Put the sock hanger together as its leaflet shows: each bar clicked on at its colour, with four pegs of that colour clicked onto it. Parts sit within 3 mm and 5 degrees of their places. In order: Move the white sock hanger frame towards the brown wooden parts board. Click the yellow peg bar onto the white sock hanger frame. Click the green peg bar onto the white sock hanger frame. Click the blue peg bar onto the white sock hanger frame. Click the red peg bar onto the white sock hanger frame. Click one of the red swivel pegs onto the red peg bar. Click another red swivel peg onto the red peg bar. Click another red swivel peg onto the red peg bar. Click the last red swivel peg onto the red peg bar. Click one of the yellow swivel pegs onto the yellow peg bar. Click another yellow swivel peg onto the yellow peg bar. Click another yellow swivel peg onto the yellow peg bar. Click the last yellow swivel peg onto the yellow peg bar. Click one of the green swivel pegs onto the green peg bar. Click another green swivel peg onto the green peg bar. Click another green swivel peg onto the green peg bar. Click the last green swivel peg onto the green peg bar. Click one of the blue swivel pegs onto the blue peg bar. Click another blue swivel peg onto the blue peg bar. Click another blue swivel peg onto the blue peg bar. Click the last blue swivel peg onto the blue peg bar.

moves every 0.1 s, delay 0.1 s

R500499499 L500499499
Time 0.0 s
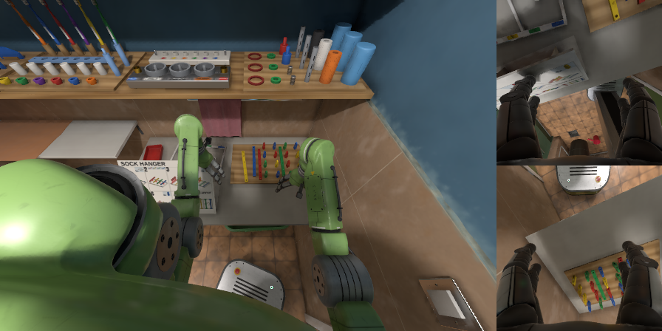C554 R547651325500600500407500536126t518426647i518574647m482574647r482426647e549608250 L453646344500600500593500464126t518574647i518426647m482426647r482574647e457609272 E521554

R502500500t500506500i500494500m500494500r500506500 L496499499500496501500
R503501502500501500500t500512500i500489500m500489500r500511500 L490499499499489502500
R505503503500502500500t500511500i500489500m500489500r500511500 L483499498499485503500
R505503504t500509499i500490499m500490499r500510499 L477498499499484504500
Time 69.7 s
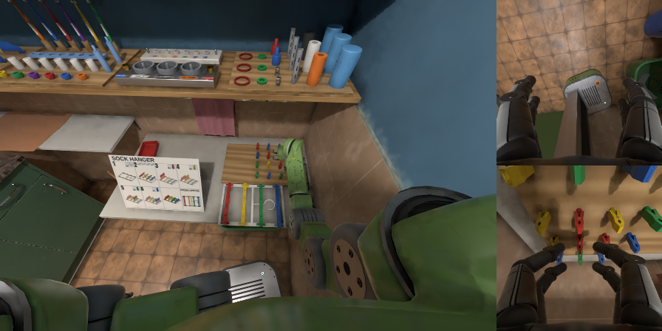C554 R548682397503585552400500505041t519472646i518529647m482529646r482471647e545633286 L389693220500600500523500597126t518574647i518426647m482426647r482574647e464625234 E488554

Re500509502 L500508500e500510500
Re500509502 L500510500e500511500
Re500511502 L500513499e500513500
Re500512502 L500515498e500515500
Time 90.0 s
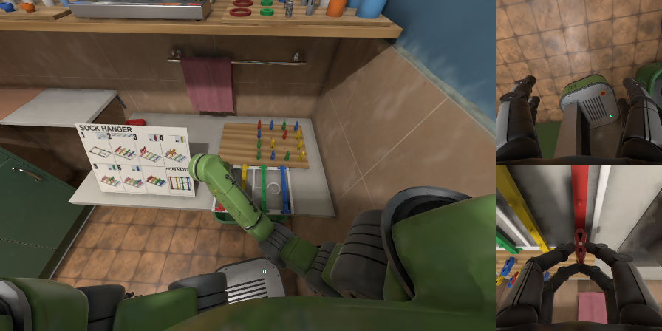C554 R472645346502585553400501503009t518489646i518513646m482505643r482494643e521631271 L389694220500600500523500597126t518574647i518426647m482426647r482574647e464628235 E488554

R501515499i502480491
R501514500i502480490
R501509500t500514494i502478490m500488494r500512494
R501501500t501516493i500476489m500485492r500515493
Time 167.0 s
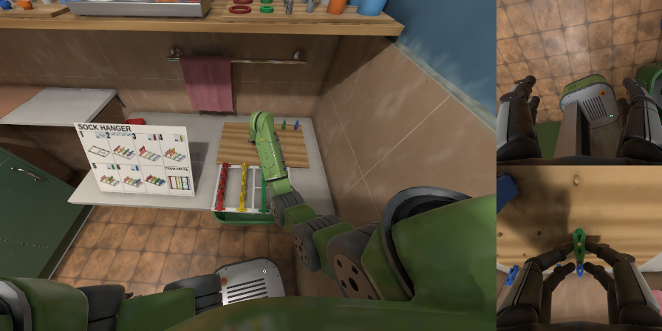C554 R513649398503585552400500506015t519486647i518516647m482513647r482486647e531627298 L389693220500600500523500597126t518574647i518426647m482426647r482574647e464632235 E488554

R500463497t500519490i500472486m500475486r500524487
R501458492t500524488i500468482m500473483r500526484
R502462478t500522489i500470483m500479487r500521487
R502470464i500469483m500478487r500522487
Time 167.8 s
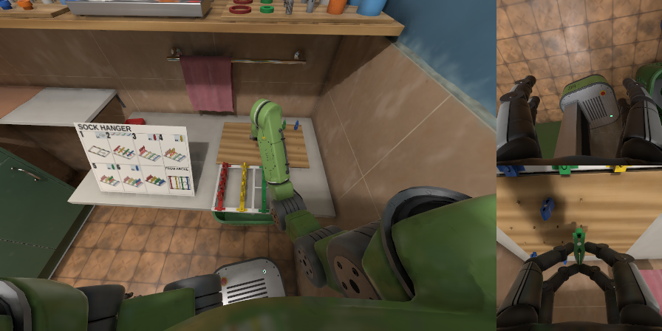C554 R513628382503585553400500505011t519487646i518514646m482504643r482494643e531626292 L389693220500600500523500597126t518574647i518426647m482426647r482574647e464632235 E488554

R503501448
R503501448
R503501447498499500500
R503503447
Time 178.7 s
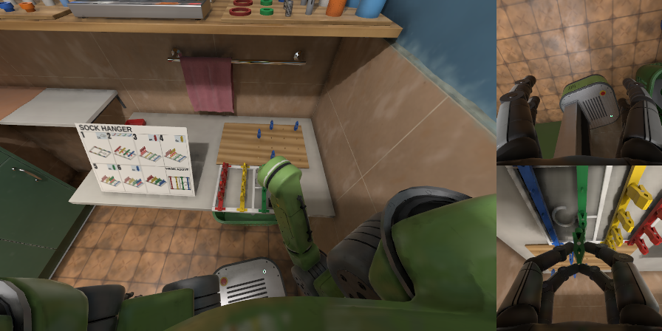C554 R517631328502585553400500505011t519487646i518514646m482504643r482494643e546633251 L389694220500600500523500597126t518574647i518426647m482426647r482574647e464633235 E488554

R497527487
R499524495
R499517499
hold
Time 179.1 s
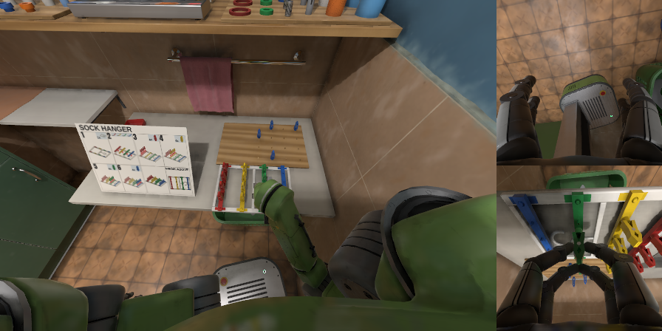C554 R515640321502585553400500505011t519487646i518514646m482504643r482494643e552638244 L389694220500600500523500597126t518574647i518426647m482426647r482574647e464633235 E488554

hold
R501500499
hold
R501500500500499500500
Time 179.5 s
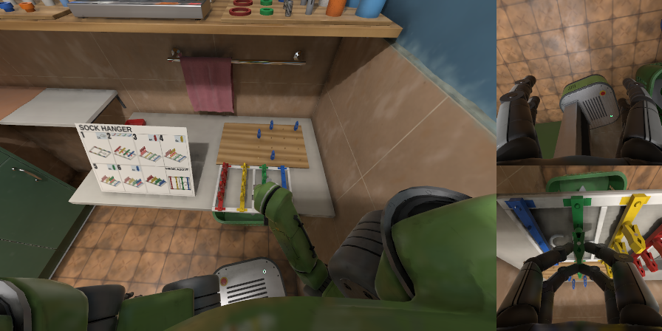C554 R515643321502585552400500505011t519487646i518514646m482504643r482494643e553639243 L389694220500600500523500597126t518574647i518426647m482426647r482574647e464633235 E488554

R501501500499498500500
R501502499499498500500
R501504499e504499495
R500507500e506499493
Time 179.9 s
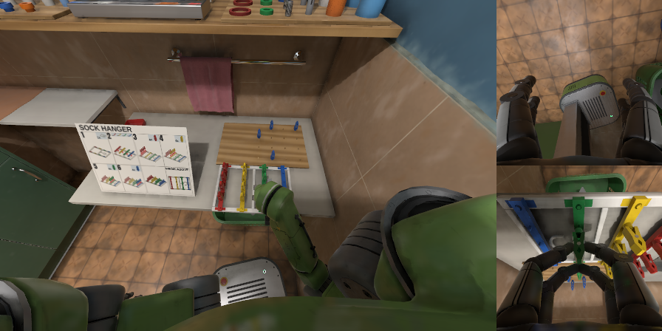C554 R516644320501586552400500503011t519487646i518514646m482504643r482494643e553639242 L389694220500600500523500597126t518574647i518426647m482426647r482574647e464633235 E488554

R500510500e506499493
R500513499e507501492
R500517500i499470483m500480488r500521488e507501491
R500518501499499500500t500524488i500468482m500477485r500524485e507502492
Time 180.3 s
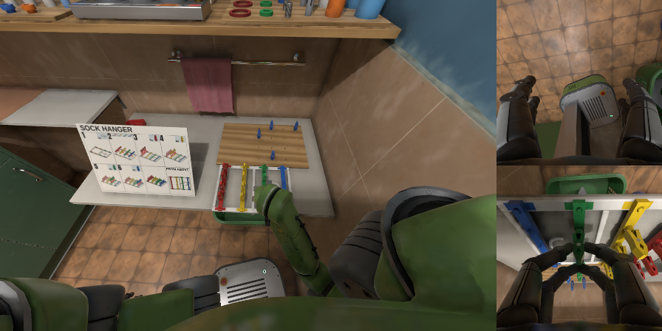C554 R516646321501585552400499503011t518486646i518513645m482504643r482494643e554638241 L389695220500600501523499597126t518574647i518426647m482426647r482574647e464634236 E488554

Rt500526486i500465480m500474483r500527483e505502495
R501505501t500527486i500464479m500473482r500527482
R501497501
R501493501
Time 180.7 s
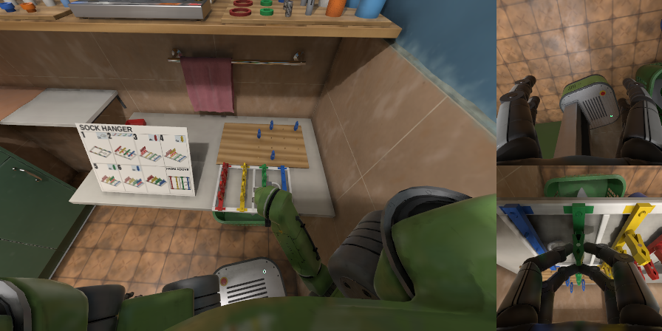C554 R515647321500585552400499502011t518486646i518513645m482504643r482494643e555638240 L389694220500600501523499597126t518574647i518426647m482426647r482574647e464633235 E488554

hold
R500496500
R500497499t501525487i500465479m500475484r500526484
hold
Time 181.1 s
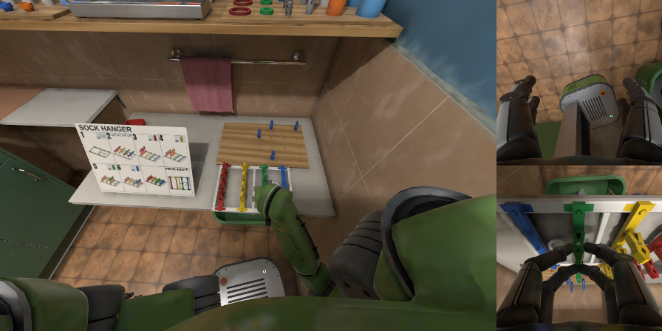C554 R516646321500586551400499502011t518486646i518513645m482504642r482494643e554638240 L389694220500600500523500597126t518574647i518426647m482426647r482574647e464633235 E488554

hold
Rt500524487i500466480m500476484r500525484
hold
R500500499t500513494i500481492m500487493r500513493
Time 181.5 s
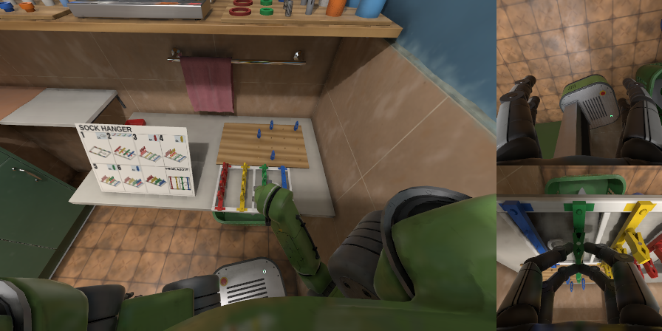C554 R516645321500586552400499502011t519486646i518513645m482504643r482494643e554638240 L389694220500600500523500597126t518574647i518426647m482426647r482574647e464633235 E488554

R500502499t500500501i500499500m500499500r500501500
Rt500499500i500501500m500501500r500499500
Rt500499500i500501500m500501500r500499500
R500492500t500499499i500501499m500501499r500499499
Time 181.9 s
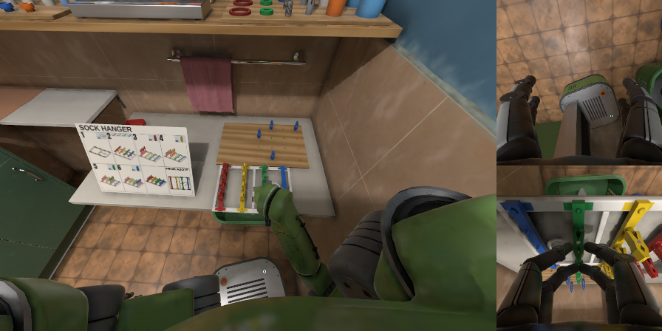C554 R515646320500586552400499502015t519484647i518515646m482506643r482492644e555638240 L389694220500600500523500597126t518574647i518426647m482426647r482574647e464633235 E488554

R500482500t500498499i500502499m500502499r500498499
R502477508t500492500i500509500m500513502r500489502
R505478521500501500500t500488500i500513501m500520503r500483503
R507483536m500518503r500484503
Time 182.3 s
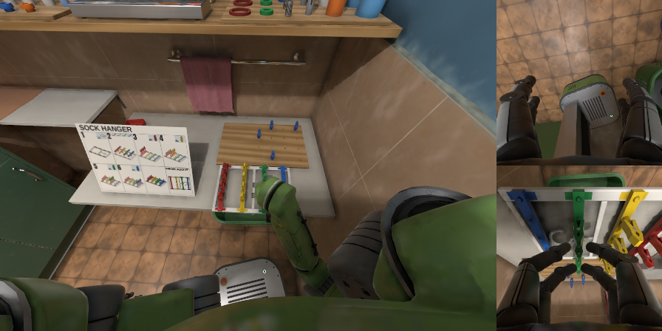C554 R516640322500586552400499502022t519480646i518518646m482510643r482488644e552636243 L389694220500600500523500597126t518574647i518426647m482426647r482574647e464633235 E488554

R508491546
R510496551m500506501r500495500
R510498552501501499500r500497500
R511499552
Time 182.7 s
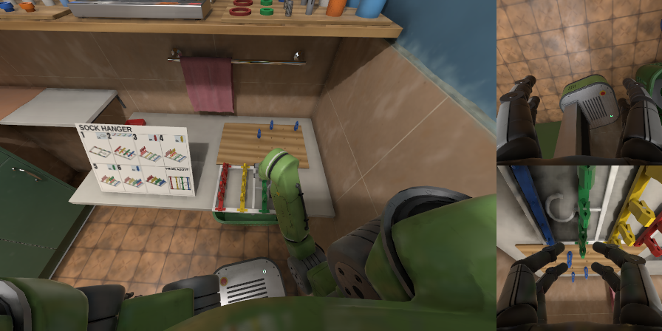C554 R520635342501586551400499503041t519471646i518528646m482528646r482473646e543635257 L389694220500600500523500597126t518574647i518426647m482426647r482574647e464633235 E488554

R510500551
R510500549501501500500
R509500545
R507501537
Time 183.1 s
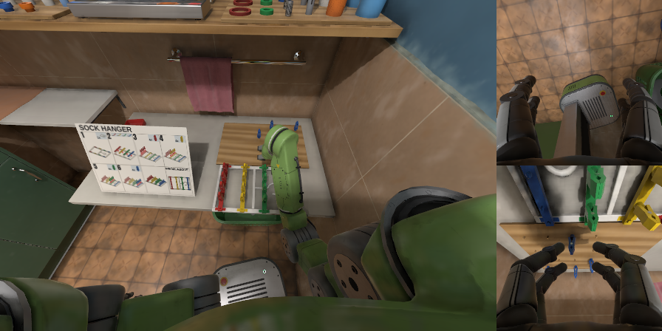C554 R524635363502586551400500504042t519471646i518528646m482529646r482471646e538633274 L389694220500600500523500597126t518574647i518426647m482426647r482574647e464633235 E488554

R505502528502501500500
R503502516
R501501506501500500500
hold
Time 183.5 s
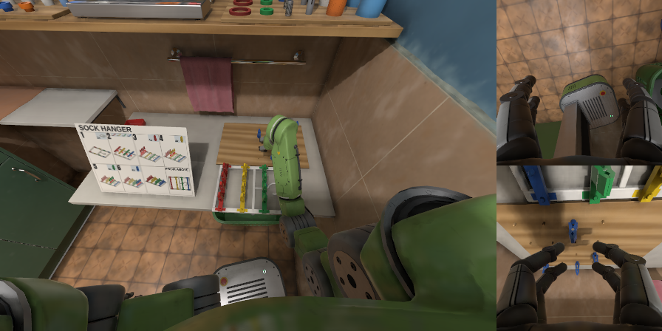C554 R526636373503585552400500505042t519471646i518528646m482529646r482471646e538631283 L389694220500600500523500597126t518574647i518426647m482426647r482574647e464633234 E488554

hold
hold
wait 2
R500499498
hold
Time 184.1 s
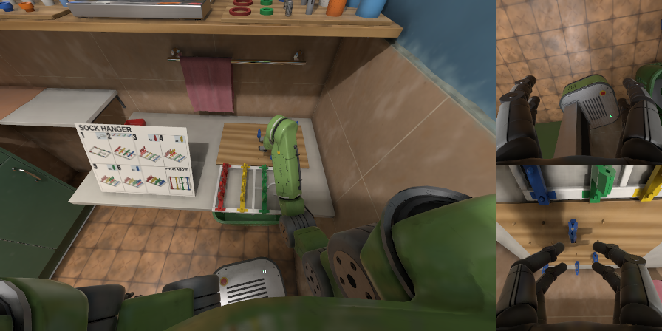C554 R525636374503585552400500505042t519471646i518528646m482529646r482471646e538631283 L389694220500600500523500597126t518574647i518426647m482426647r482574647e464633235 E488554

hold
hold
hold
B505495500
B511488500
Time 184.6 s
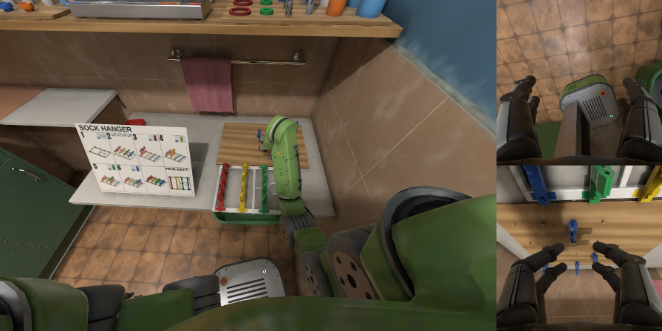C554 R525636374503585552400500505042t519471646i518528646m482529646r482471646e538631283 L389694220500600500523500597126t518574647i518426647m482426647r482574647e464633235 E488554

B514485500
B510491500
hold
hold
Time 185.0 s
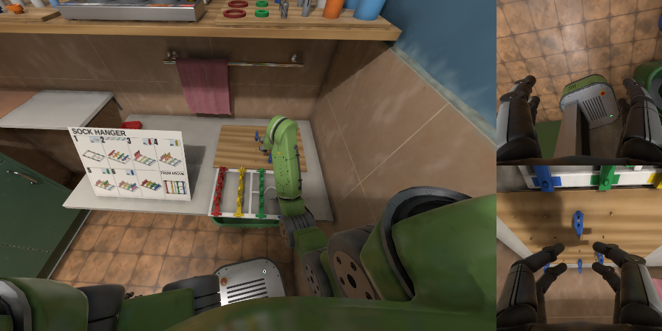C554 R525637373502585552400500505042t519471646i518528646m482529646r482471646e537631282 L388694219500600500523500597126t518574647i518426647m482426647r482574647e463633234 E488554

hold
hold
hold
hold
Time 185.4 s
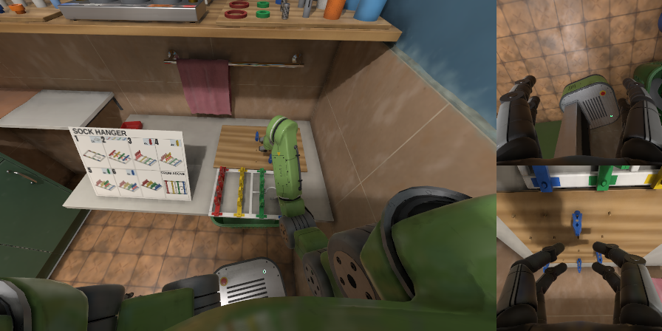C554 R526636373503585553400500505042t519471646i518528646m482529646r482471646e538631283 L389694220500600501523499597126t518574647i518426647m482426647r482574647e465633235 E488554

hold
hold
hold
R500515498t500501500i500499500m500499500r500501500
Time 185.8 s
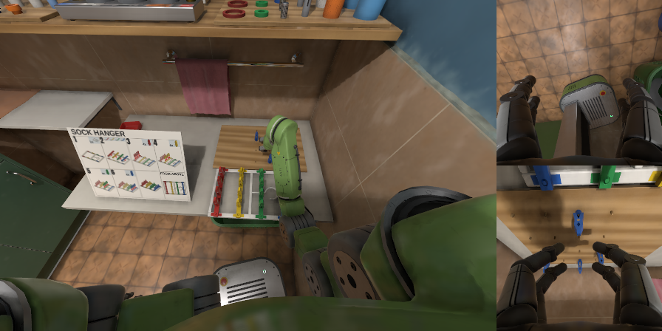C554 R525637373503585552400500505042t519471646i518528646m482529646r482471646e537631282 L389694220500600500523500597126t518574647i518426647m482426647r482574647e464633234 E488554

R502532499500501500500t500506500i500493500m500493500r500507500
R502535500500502500500t500511500i500488500m500488500r500511500
R501525500t500511500i500488500m500488500r500511500
R500513499t500511500i500488500m500488500r500512500
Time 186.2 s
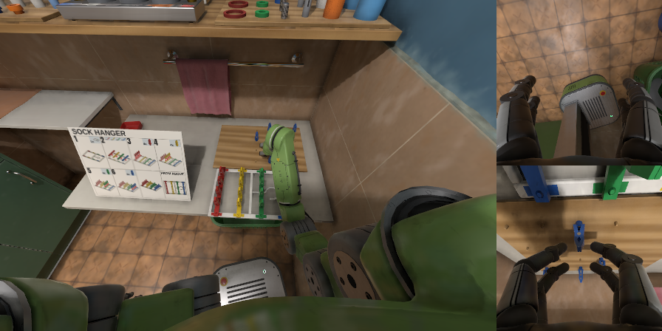C554 R526646374503585552400500506030t519477646i518522647m482523647r482477646e539635279 L389694220500600500523500597126t518574647i518426647m482426647r482574647e464633235 E488554

R501502498t500503499i500495498m500495498r500505498
R501487498t500511496i500483493m500483493r500517493
R501474499t500520489i500470483m500472484r500528484
R501461497t500526486i500464478m500469480r500531481
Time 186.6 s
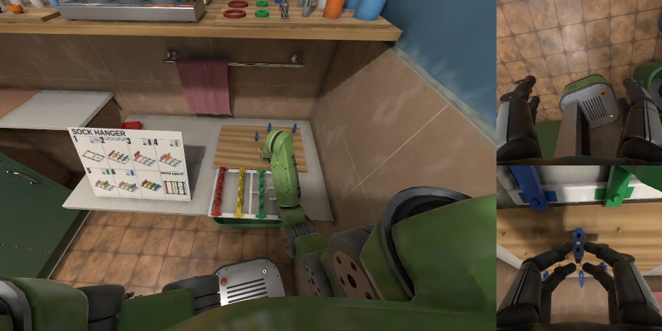C554 R526648373504585552400500506013t519485646i518514646m482510644r482490644e539636277 L389694220500600500523500597126t518574647i518426647m482426647r482574647e464633235 E488554

R503456492i500465479m500475484r500526484
R509461478t499525487m500474484r500526484
R516472464i500464479
R520489455500499500500
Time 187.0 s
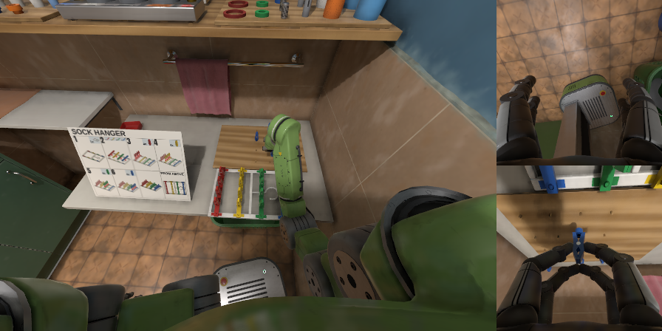C554 R527634371503585553400500506011t519486645i518513645m482505642r482495642e538631281 L389694220500600500523500597126t518574647i518426647m482426647r482574647e464633234 E488554

R521504454
R516521463499499500500
R511531476
R505531488
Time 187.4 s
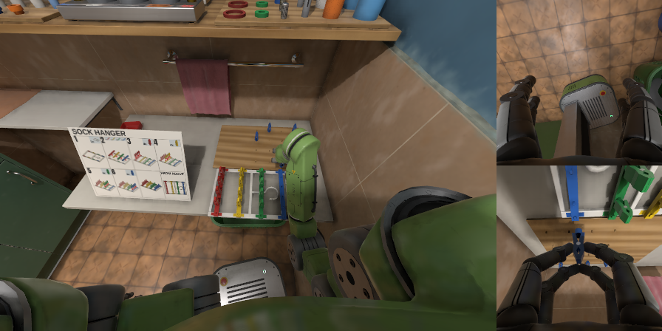C554 R535632353502585553400500505011t518486645i518513646m482505642r482495642e542634267 L389694220500600500523500597126t518574647i518426647m482426647r482574647e464633235 E488554

R502524496
R500514499
hold
hold
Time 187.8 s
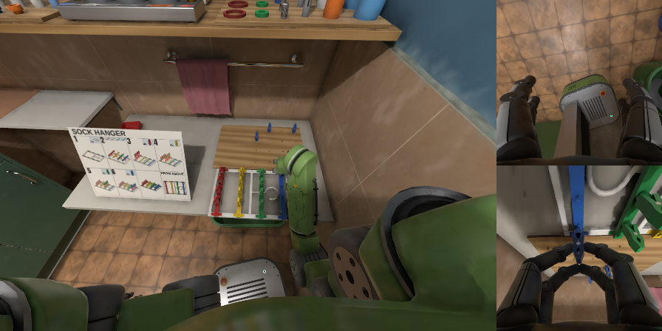C554 R536643349502585552400500505011t518486645i518513646m482505642r482495642e544639258 L389694220500600500523500597126t518574647i518426647m482426647r482574647e464633235 E488554

hold
hold
hold
R501499500t501525487i499464478m500474483
hold
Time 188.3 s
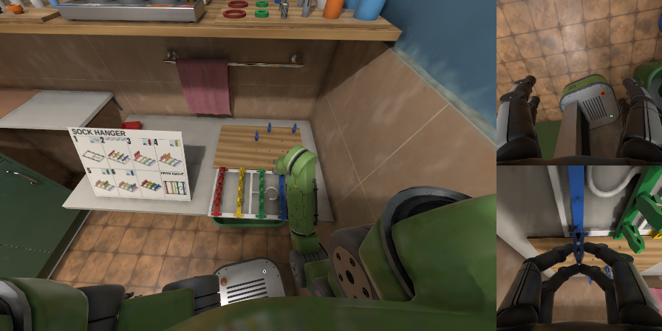C554 R536643349503585552400500505011t518486645i518513646m482505642r482495642e544639258 L389694220500600500523500597126t518574647i518426647m482426647r482574647e464633235 E488554

R501499500
hold
hold
R500502501499500499500
R499503501
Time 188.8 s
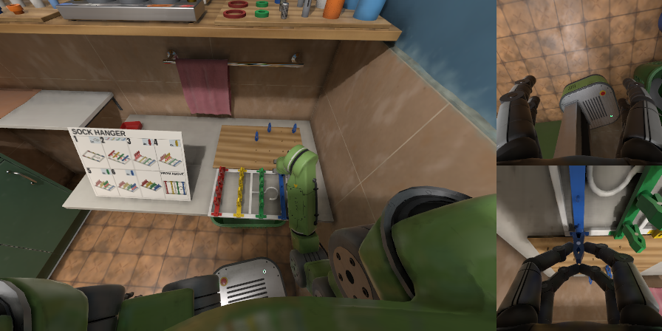C554 R537642350503585552400500505011t519486645i518513646m482505642r482495642e544639259 L389694220500600500523500597126t518574647i518426647m482426647r482574647e464633235 E488554

R499504501499501500500
R500506500
R501509499
R501511499
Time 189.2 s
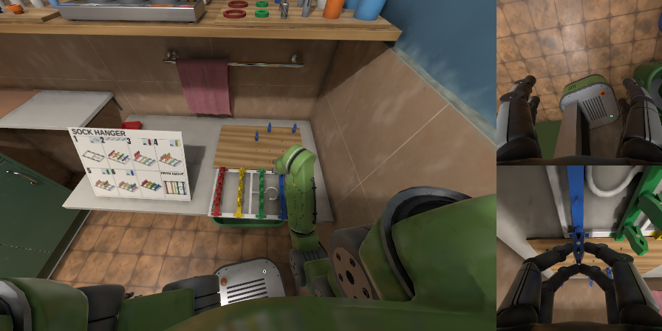C554 R536644350503586551400501506011t519486645i518513646m482505642r482495642e544639259 L389694220500600500523500597126t518574647i518426647m482426647r482574647e464633235 E488554

R500513499
R500515499
R500514500
R500509500
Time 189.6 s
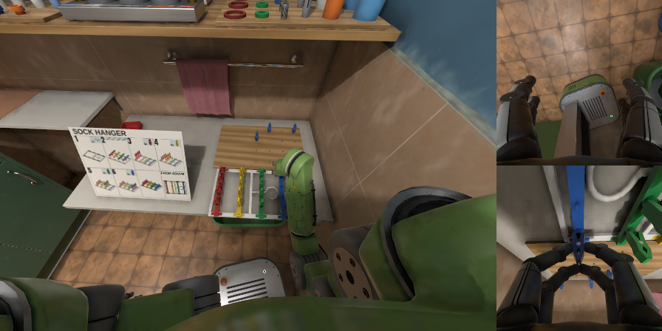C554 R536647351504585552400501506011t519486645i518513645m482505642r482495642e544640258 L389694220500600501523499597126t518574647i518426647m482426647r482574647e464633235 E488554

R501502500
R501495500
R500494501
R500495500
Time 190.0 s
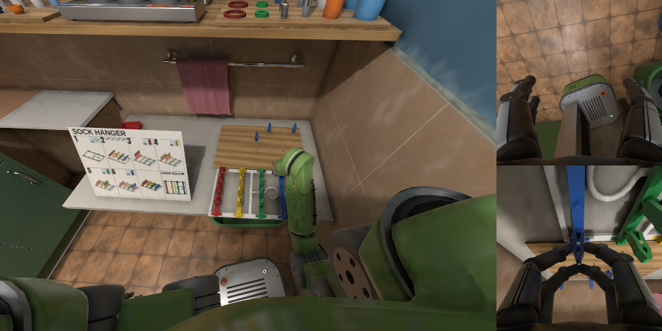C554 R536647350503586551400501506011t519486645i518513646m482505642r482495642e544639258 L389694220500600500523500597126t518574647i518426647m482426647r482574647e464633235 E488554

hold
hold
hold
hold
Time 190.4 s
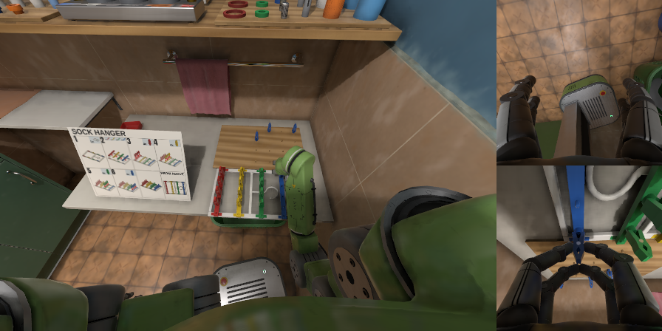C554 R536646350503586551400501506011t519486645i518513646m482505642r482495642e544639258 L389694220500600500523500597126t518574647i518426647m482426647r482574647e464633235 E488554

R500500499t499519490i500471484m500480488r500520488
R500501499t500507498i500489496m500493497r500507497
Rt500499500i500501500m500501500r500499500
R501497499i500501500
R500487499t500499500i500501500m500501500r500499500
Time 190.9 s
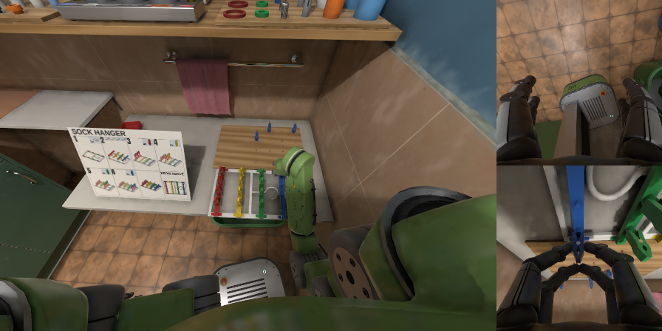C554 R536646350503586551400501506014t519485646i518514646m482506643r482494643e544639258 L389694220500600500523500597126t518574647i518426647m482426647r482574647e464633235 E488554

R499478501t500498500i500501500m500501500r500499500
R494476513t500494500i500506500m500508501r500492501
R488479528t500488500i500512500m500517502r500484502
R483486541t500490501i500512500m500518503r500483503
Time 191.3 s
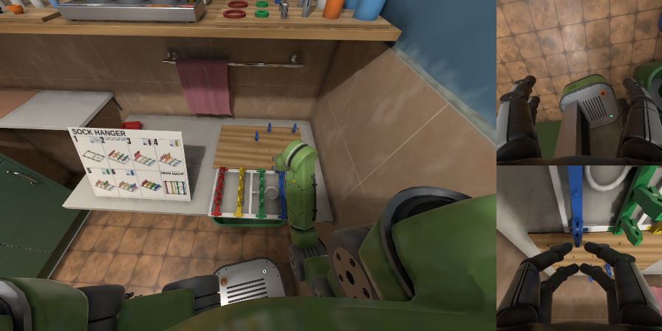C554 R535639352503586551400500506019t519482646i518517646m482509643r482491643e543637264 L389694220500600500523500597126t518574647i518426647m482426647r482574647e464633235 E488554

R480493548m500513502r500487502
R479498550m500507501
R479499550m500504501r500496501
R479499550502500500500
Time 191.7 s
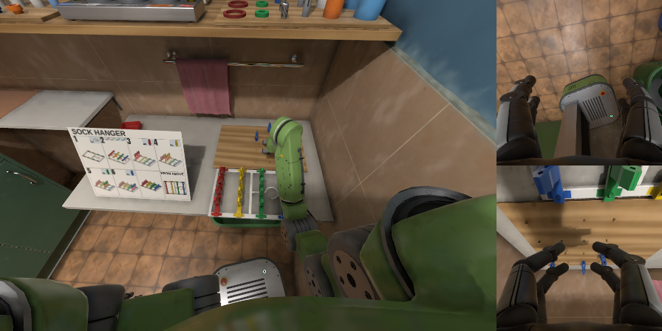C554 R527635371504586550400501506040t519472647i518528646m482526646r482474646e538631283 L389694220500600500523500597126t518574647i518426647m482426647r482574647e464633235 E488554

R478498550
R478499550502500501500r500499500
R479500549
R481502545
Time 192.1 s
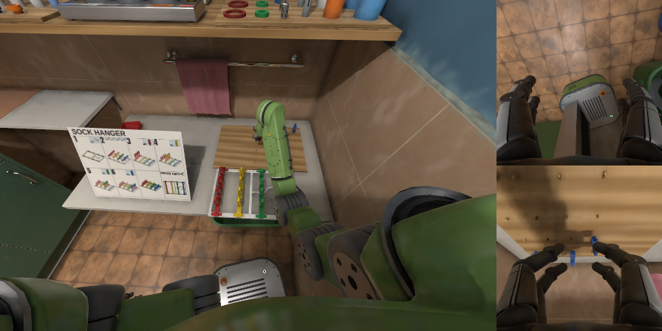C554 R518635393504586551400501506041t519472647i518529646m482528647r482472647e532624299 L389694220500600500523500597126t518574647i518426647m482426647r482574647e464633235 E488554

R483505539
R488509528502500501500
R493511517
R497507507
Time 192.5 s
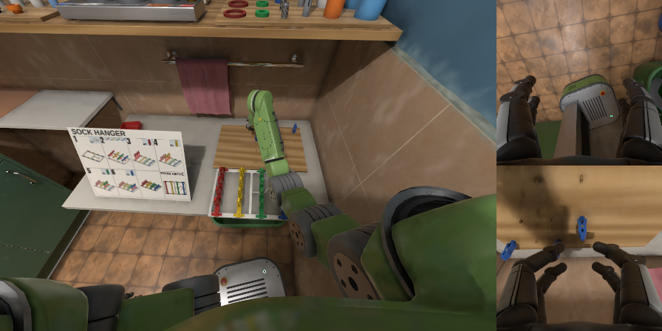C554 R511637409504586551400501506041t519472647i518529646m482529647r482471646e528616310 L389694220500600500523500597126t518574647i518426647m482426647r482574647e464633234 E488554

hold
R501500499
hold
hold
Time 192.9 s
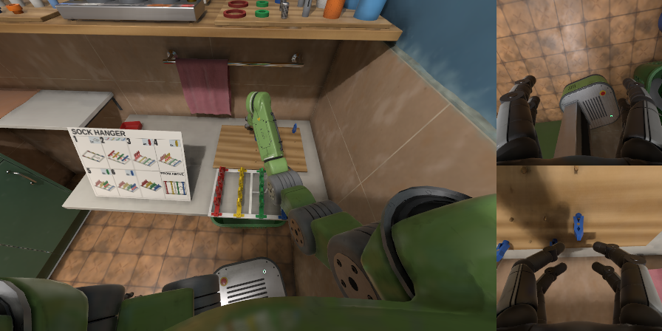C554 R510639411503585552400500506041t519472647i518529646m482529647r482471646e528615310 L389694220500600500523500597126t518574647i518426647m482426647r482574647e464633234 E488554

hold
R500513499t500506500i500495500m500494500r500505500
R500525499500499500500t500512500i500489500m500489500r500511500
R501527499t500512500i500488500m500488500r500512500
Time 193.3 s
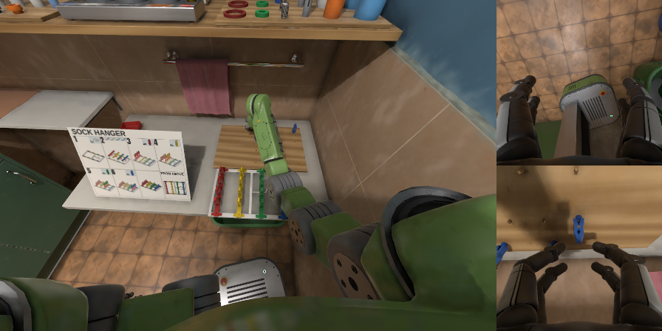C554 R510643411503585552400500506035t519475647i518526646m482526647r482474646e528616310 L389694220500600500523500597126t518574647i518426647m482426647r482574647e464633234 E488554

R501520499t500511500i500488500m500487500r500512500
R501511499t500506500i500495500m500494500r500505500
R500502498t500502500m500495500r500505500
R500488499t500506497i500491497m500493497r500507497
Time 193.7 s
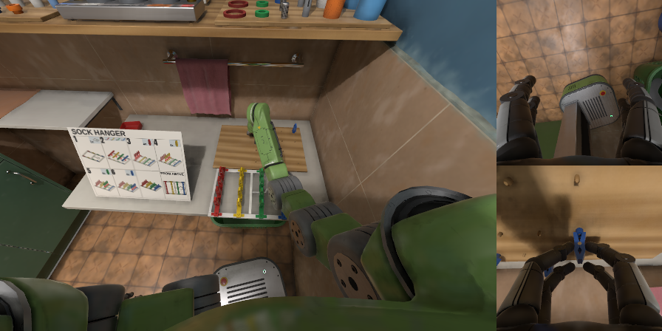C554 R510650411503585552400500506015t519486647i518517647m482513647r482485647e529619308 L389694220500600500523500597126t518574647i518426647m482426647r482574647e464633234 E488554

R500475499t500515493i500478490m500481490r500519491
R501462497t500522489i500468483m500473484r500527485
R503458492t499519490i500471485m500480489r500519489
R508462479r500518491
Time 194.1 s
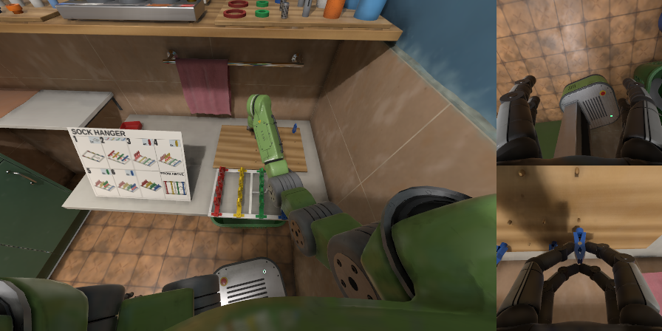C554 R510639410503585552400500505011t519488646i518515646m482505643r482494643e528617309 L389694220500600500523500597126t518574647i518426647m482426647r482574647e464633234 E488554

R513471465500500500500t500518491i500473487m500482491r500517491
R516482455i500472486
R518492451
R518498450i500474487m500483491
